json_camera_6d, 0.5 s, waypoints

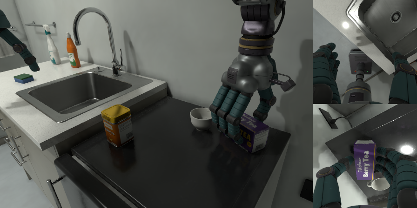R 280 69 655, 7 89 44, -91 24 -34, 84, tips 0 -57 232, 37 54 235, 0 55 234, -37 55 234. L -608 -144 813, 6 89 45, 100 -8 2, 202, tips 0 120 232, 37 -117 234, 0 -117 234, -37 -117 234. Camera 430, -6 -89 -45
{"right": {"position": [0.280, 0.069, 0.655], "rotation": [0.413, 0.378, -0.829, -0.908, 0.237, -0.345], "gripper": 0.084, "thumb": [0.000, -0.057, 0.232], "index": [0.037, 0.054, 0.235], "middle": [0.000, 0.055, 0.234], "ring": [-0.037, 0.055, 0.234]}, "left": {"position": [-0.608, -0.144, 0.813], "rotation": [-0.058, -0.448, 0.892, 0.996, -0.082, 0.023], "gripper": 0.202, "thumb": [0.000, 0.120, 0.232], "index": [0.037, -0.117, 0.234], "middle": [0.000, -0.117, 0.234], "ring": [-0.037, -0.117, 0.234]}}

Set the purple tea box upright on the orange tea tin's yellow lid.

{"right": {"position": [0.280, 0.068, 0.655], "rotation": [0.413, 0.379, -0.828, -0.908, 0.244, -0.341], "gripper": 0.071, "thumb": [0.000, -0.048, 0.232], "index": [0.037, 0.045, 0.235], "middle": [0.000, 0.047, 0.234], "ring": [-0.037, 0.047, 0.234]}, "left": {"position": [-0.608, -0.144, 0.813], "rotation": [-0.058, -0.448, 0.892, 0.996, -0.083, 0.023], "gripper": 0.202, "thumb": [0.000, 0.120, 0.232], "index": [0.037, -0.117, 0.234], "middle": [0.000, -0.117, 0.234], "ring": [-0.037, -0.117, 0.234]}}
